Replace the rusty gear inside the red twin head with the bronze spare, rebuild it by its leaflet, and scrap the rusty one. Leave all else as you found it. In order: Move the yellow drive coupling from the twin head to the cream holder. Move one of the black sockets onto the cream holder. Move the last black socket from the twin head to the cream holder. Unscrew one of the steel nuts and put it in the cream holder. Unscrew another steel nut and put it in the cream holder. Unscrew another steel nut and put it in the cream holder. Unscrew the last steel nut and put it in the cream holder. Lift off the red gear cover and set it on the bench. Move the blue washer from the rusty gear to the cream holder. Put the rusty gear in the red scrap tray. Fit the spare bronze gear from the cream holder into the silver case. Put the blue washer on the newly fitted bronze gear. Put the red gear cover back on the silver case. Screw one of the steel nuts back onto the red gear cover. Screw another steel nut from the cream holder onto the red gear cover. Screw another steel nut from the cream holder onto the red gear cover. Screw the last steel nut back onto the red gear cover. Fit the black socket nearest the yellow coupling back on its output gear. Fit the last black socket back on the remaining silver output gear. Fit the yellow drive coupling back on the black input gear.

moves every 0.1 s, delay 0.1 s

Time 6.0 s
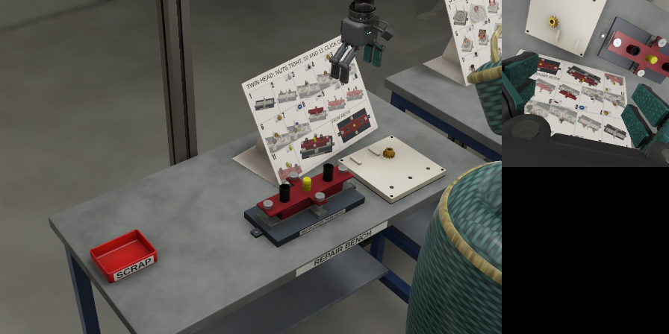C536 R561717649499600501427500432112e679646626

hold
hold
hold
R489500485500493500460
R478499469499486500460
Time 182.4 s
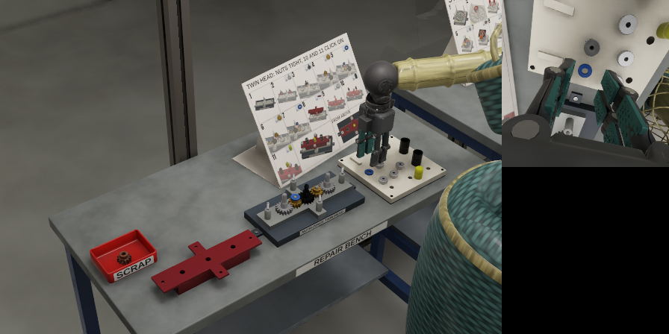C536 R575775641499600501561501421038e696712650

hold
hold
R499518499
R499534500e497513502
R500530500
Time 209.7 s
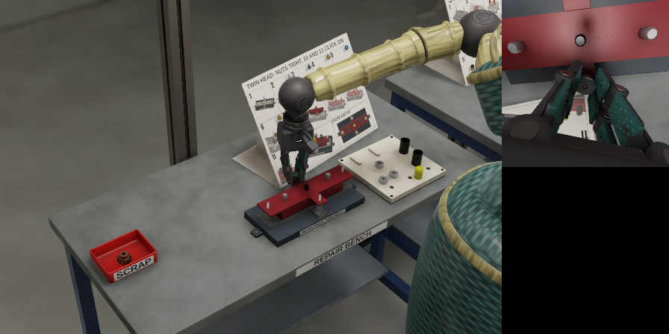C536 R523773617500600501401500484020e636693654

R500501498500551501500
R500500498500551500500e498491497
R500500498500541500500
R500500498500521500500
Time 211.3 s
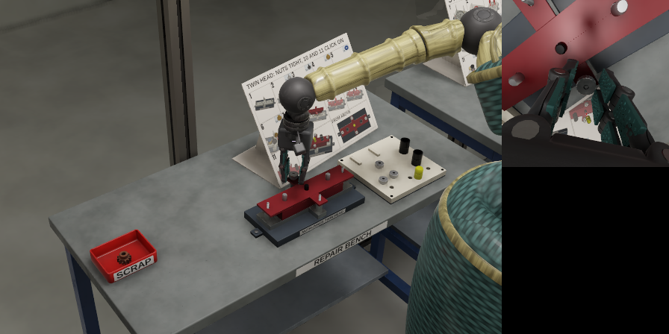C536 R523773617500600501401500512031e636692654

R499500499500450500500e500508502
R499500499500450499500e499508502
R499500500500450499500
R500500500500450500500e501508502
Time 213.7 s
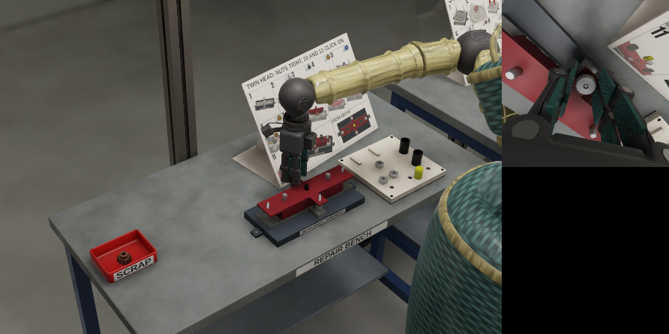C536 R523773617500600501538499593031e637708657

R500500499
hold
R500500499500501500469
hold
hold
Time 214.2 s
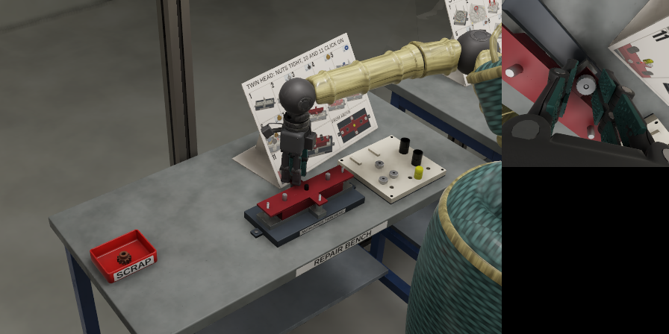C536 R523773617499600501537499593027e637708657

hold
R500499499500511500500
R500499499500531500500e500499500
R500499499500545500500
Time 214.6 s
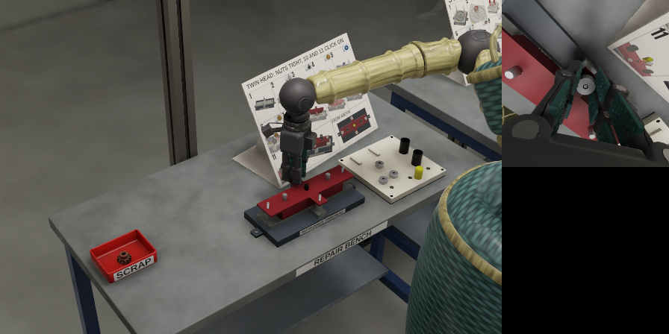C536 R523773617499600501543499590020e637708657

R500499499500550500500e499495499
R500499499500550500500e499496499
R500499499500550500500e499495499
R500499499500550500500e499495499
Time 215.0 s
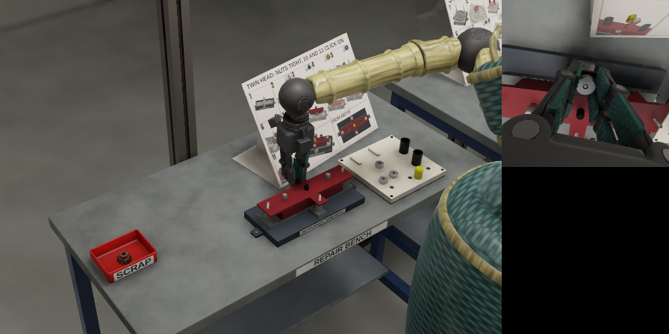C536 R523773617500600501592500539020e637706657

R501499500501550501500e501495499
R501499500501550501500
R501499500500550500500e500494499
R501499500500550500500e499496499
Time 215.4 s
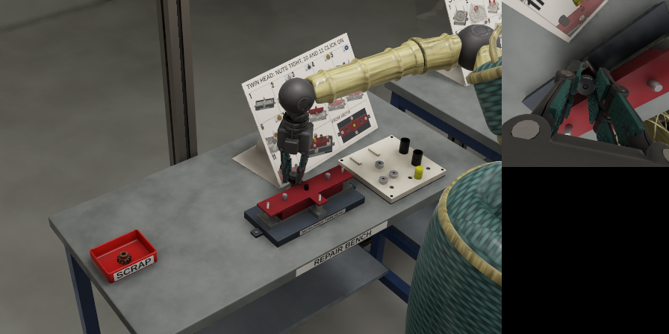C536 R523773617500600501594501465020e637704657

R501499500500550500500e501494499
R501499500501550500500e501494499
R501499499501550500500
R501499499501551500500e501493499
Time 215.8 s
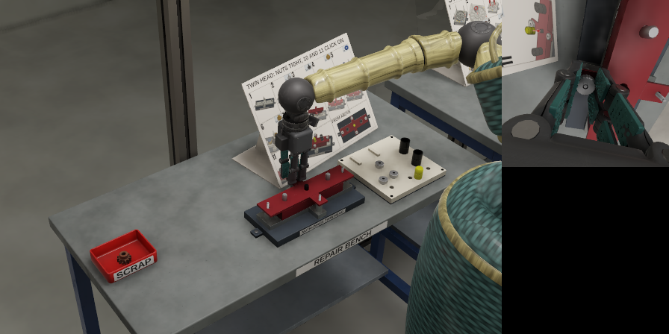C536 R522773617500600501544501410020e636702656

R502499499501550500500
R501499499501550500500e500494499
R501499498501550500500
R501499498501550500500e501493499
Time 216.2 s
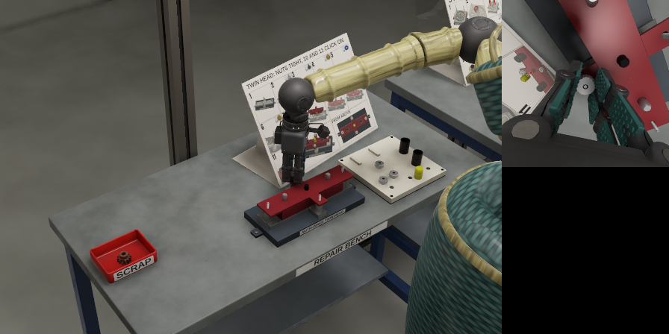C536 R522773617500600501469501405020e636699655

R501499498500550500500
R501499498500550500500e499493498
R501499498500550500500e499493498
R501499498500550500500e500492498
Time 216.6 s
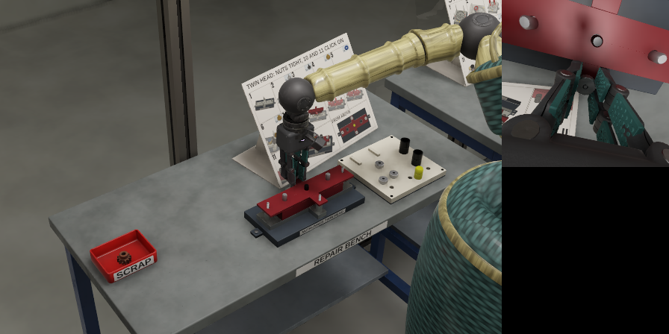C536 R523773618500600501412500452020e636695655

R500498498500550500500e499492498
R500498498500550500500
R500498498500550500500e499491497
R500498498501545501500
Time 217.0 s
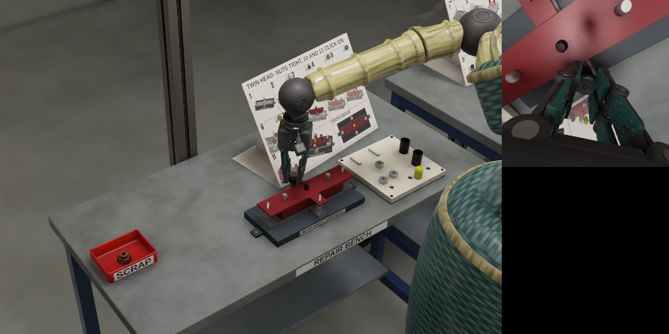C536 R523773618500600501403500526020e635692654

R500498498501527501500
R500498498500509500500e499500500
hold
hold
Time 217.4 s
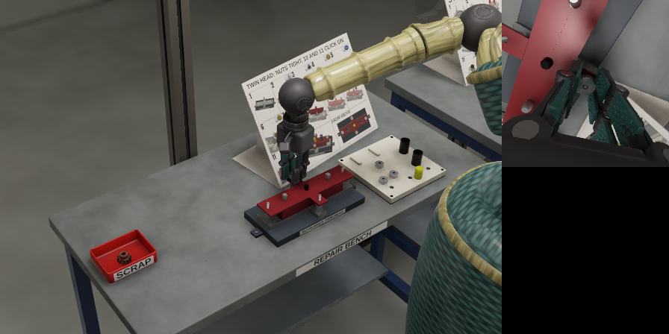C536 R523774618500600501423499564020e635690653

R500498498500499500510
hold
hold
hold
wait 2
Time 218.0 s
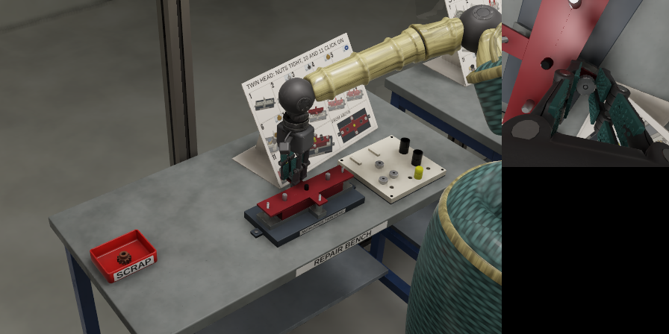C536 R523773617500600501423499564030e635690653

R500500500500495500500
R500500500500477500500e502505502
R500500500500459500500
R500500500500451500500e502509503
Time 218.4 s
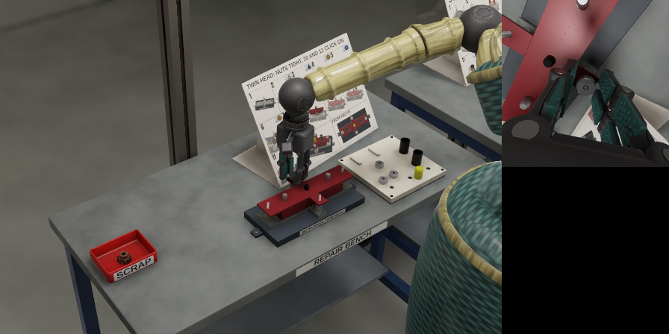C536 R523773617500600501414499551030e635691653

R500500500500450499500
R500500500500450499500e500508502
R500500499500450500500e502512503
R499500499499450500500
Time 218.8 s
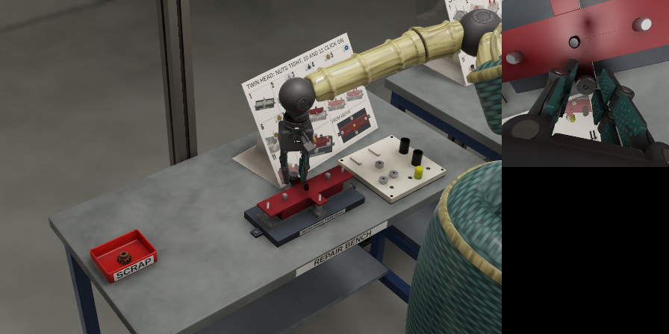C536 R523773617500600501402500479030e636694654

R499500500500450499500e499507502
R499500499500450499500
R500500499500450500500e502508502
R500500500500450500500
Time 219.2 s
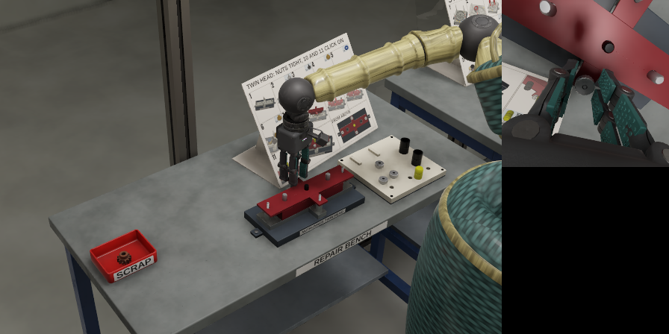C536 R523773617500600501444501417030e636697655

R501500500500450499500e501508502
R500499500500450499500
R500500499500450500500e502508502
R500500499500450500500
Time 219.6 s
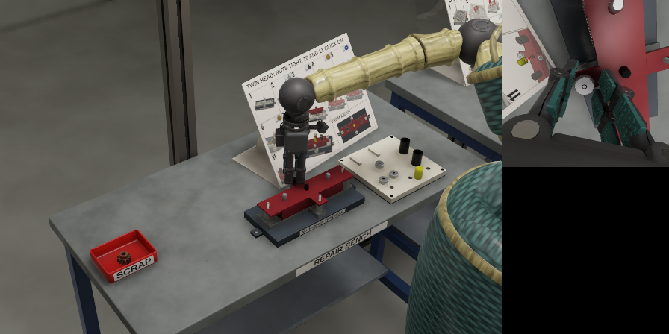C536 R523773617500600501516501401030e636700656

R500500500500450499500e499506501
R499499500500450499500e500509502
R500500499499450500500
R500501500499450500500e501505501
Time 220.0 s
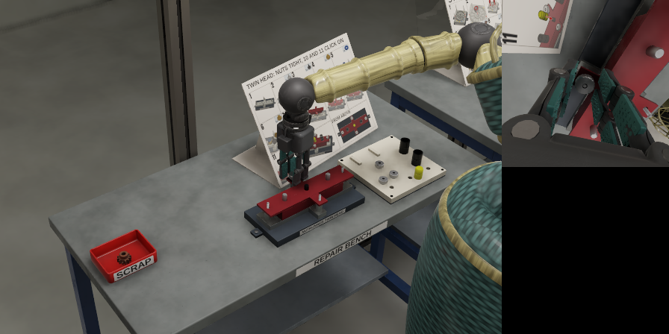C536 R523773617500600501580501440030e636703656

R500500500500450500500e500506501
R500500499500450500500e500507501
R500500499500450500500
R500500500500450500500e501505501
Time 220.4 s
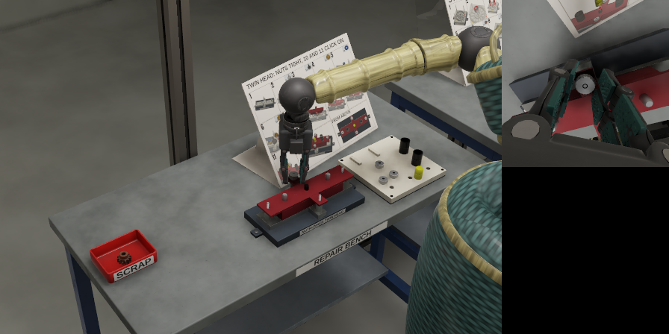C536 R523773617500600501599500511030e637706657

R499499500500452500500
R499500500500469499500e500504501
R500500499500489499500
R500500499500498500500
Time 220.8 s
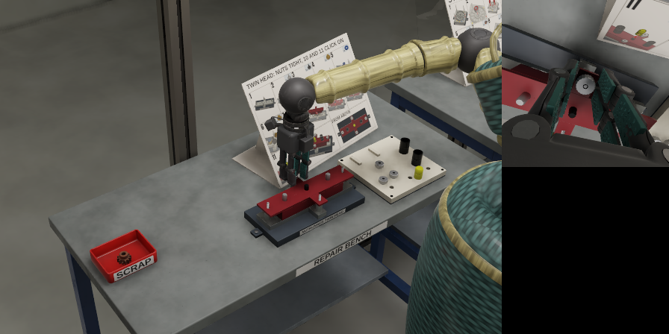C536 R523773617500600501573500569030e637707657

hold
R500500500500500500469
hold
hold
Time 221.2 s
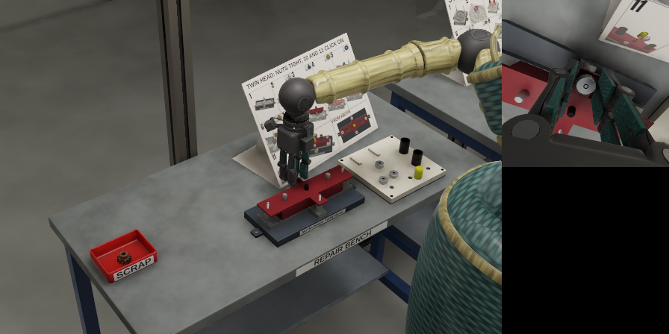C536 R523773617500600501571500570029e637708657

hold
R500499499500503500500
R500499499500520500500
R500499499500539500500e499496499
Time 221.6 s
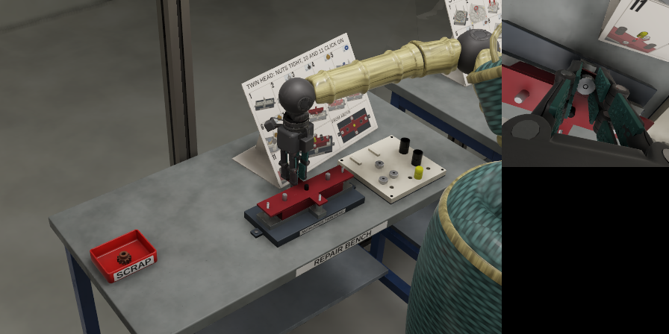C536 R523773617500600501572500569020e637708657

R500499499501548500500e500498500
R500499499501549500500
R500499499501550500500e499494499
R500499499501550500500
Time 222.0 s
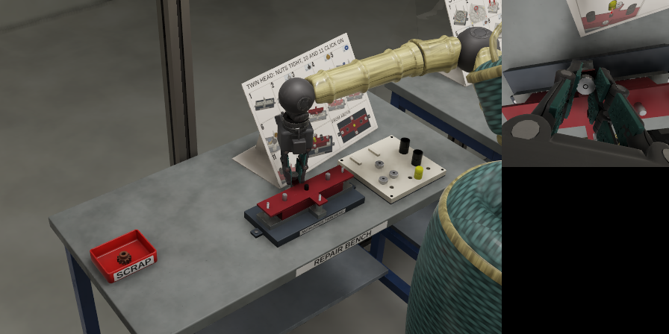C536 R523773617500600501599500510020e637705657

R500499499501550500500e500494499
R501499499501550501500
R501499499501550501500e501495499
R501499499501551500500
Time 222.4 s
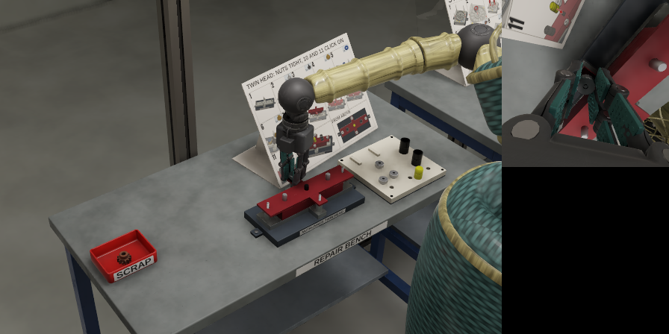C536 R523773617500600501579501439020e636703656

R501499499500550500500e500494499
R501499499501550500500e502496500
R501499499501550500500
R501499499501550500500e499492498
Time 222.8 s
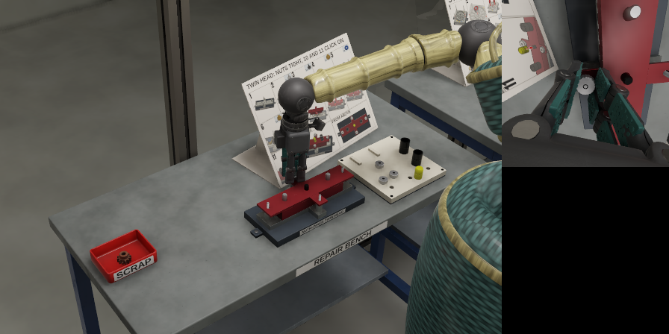C536 R522773617500600501515501401020e636701656

R501499498501550500500e500494499
R501499498501550500500
R501499498501550500500e499492498
R501499498501550500500
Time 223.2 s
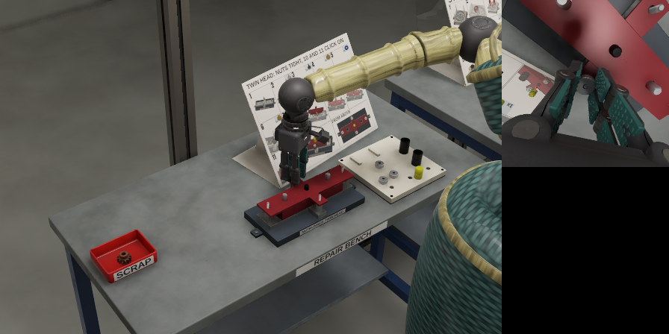C536 R523773618500600501443500418020e636697655

R501499498500550500500e500493498
R500499498500551500500e500495499
R500498498500550500500
R500498498501550501500e499490497
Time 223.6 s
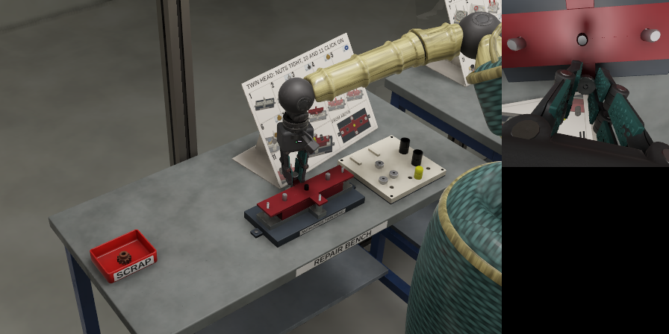C536 R523773618500600501402500481020e636695654

R500498498501550501500
R500498498500550501500e500493498
R500498498500535501500
R500498498500515500500
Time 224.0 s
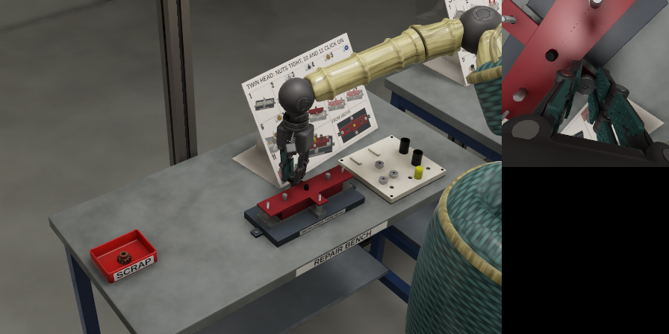C536 R523774618500600501415500553020e635691653

hold
hold
R500498498500499500510
hold
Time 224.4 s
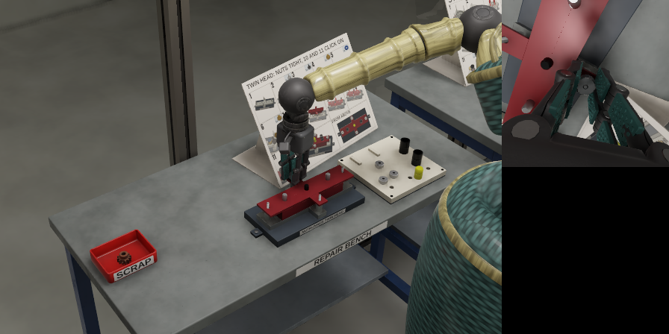C536 R523774618500600501424500564020e635690653

hold
hold
R500500500500494500500
R500500500500475500500e502505502
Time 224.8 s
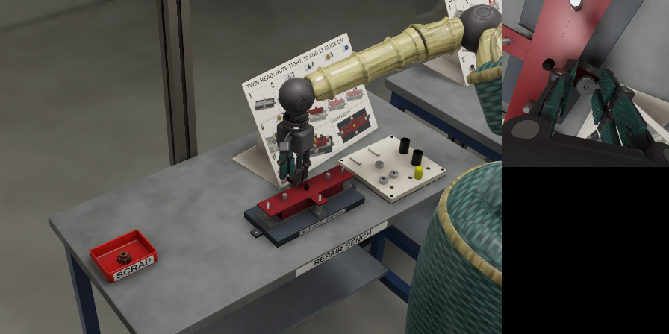C536 R523773617500600501423500564030e635690653

R500500500500458500500e502509503
R500501500500451500500e502510503
R500500500500450500500
R500499500500450500500e501508502
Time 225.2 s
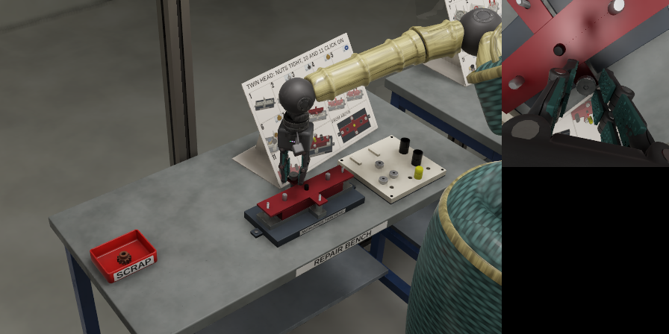C536 R523773617500600501401499516030e636693654

R499499499500450499500e500510503
R499501499500450499500
R499501499500450500500e501507502
R500500499500450500500e501509502
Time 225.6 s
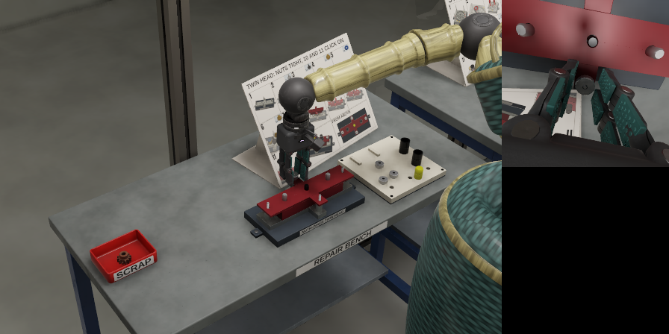C536 R523773617500600501418500443030e636696655

R501499500500450499500e501508502
R500499500500450499500
R499500500500450500500e499507501
R500500499500450500500e501509502
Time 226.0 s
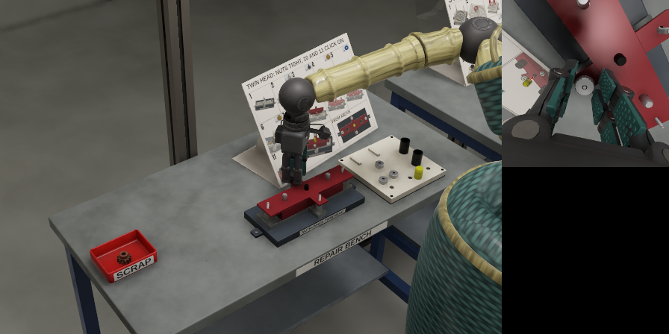C536 R523773617500600501480501402030e636699655

R501500500500450499500e501508502
R500500500500450499500
R499500499499450500500e500506501
R499500499499450500500e502508502
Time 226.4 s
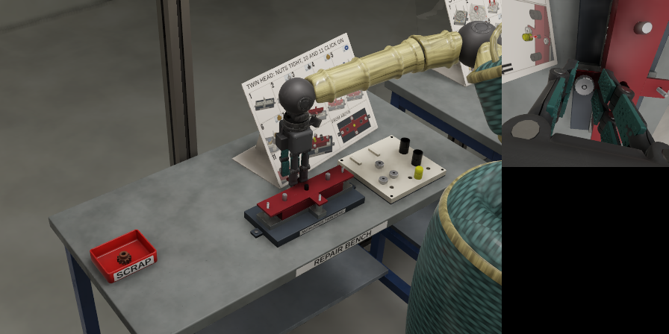C536 R523773617500600501553501415030e636702656

R500500500500450500500e500507501
R500500500500450500500e500506501
R500499499500450500500e500506501
R500500500500450500500
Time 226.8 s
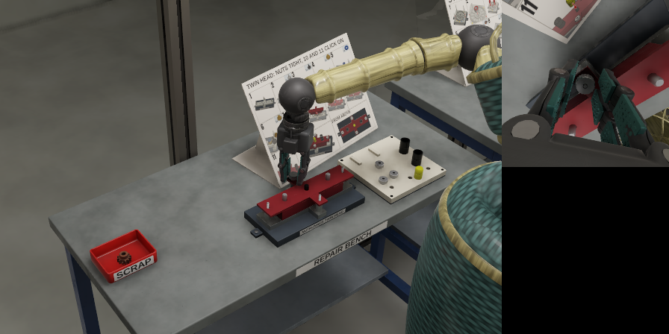C536 R523773617500600501597501476030e637705657

R500501500500450499500e500505501
R500500500500450499500e500506501
R500500499500453500500e501506501
R500499499500471500500
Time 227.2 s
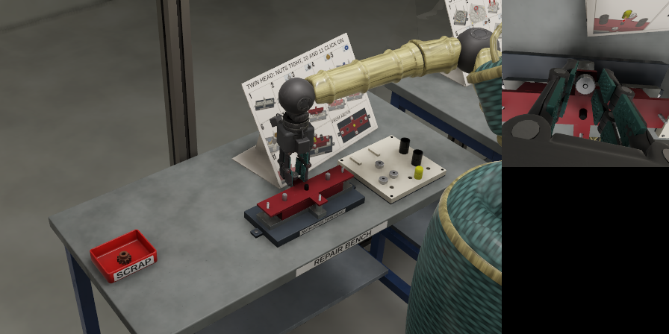C536 R523773617500600501587500549030e637707657

hold
hold
hold
R500500500500500500469
